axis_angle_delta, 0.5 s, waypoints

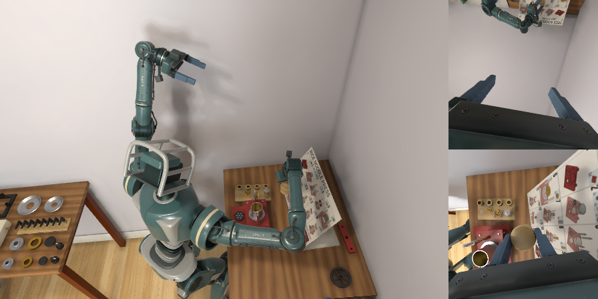R 474 -311 1034, 23 25 -94, 76 -65 1, 47. L 346 18 1596, 33 -86 -39, 91 39 -10, 110. Base. Camera -308 -702 2212, 48 48 -73, 61 -78 -10

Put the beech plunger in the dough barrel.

right position: -15.6 6.5 1.2; rotation: 0.00 0.02 1.00 20.9; gripper: 3.7
left position: 0.0 0.0 0.0; rotation: 0.31 -0.57 0.76 0.1
base: 0.0 0.0 0.0
